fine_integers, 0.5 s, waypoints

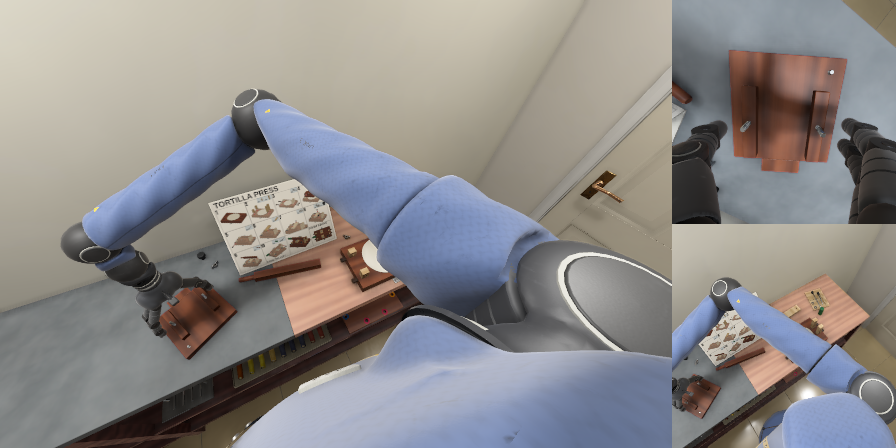R 612 250 966, 0 -1 -100, -42 91 -1, 150, tips 0 -87 177, 15 86 178, -15 86 178. Base. Head -30 49. Camera 126 -41 1697, 57 -33 -75, -50 -87 0
61225,25044,96592,6714,-30676,138,15042,0,-8715,17686,1517,8584,17800,-1517,8571,17799,0,0,0,-5205,8503

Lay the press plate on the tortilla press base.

60908,24726,92240,6620,-30679,-47,15081,0,-8708,17690,1517,8578,17772,-1517,8536,17797,2,0,-6,-5200,8504
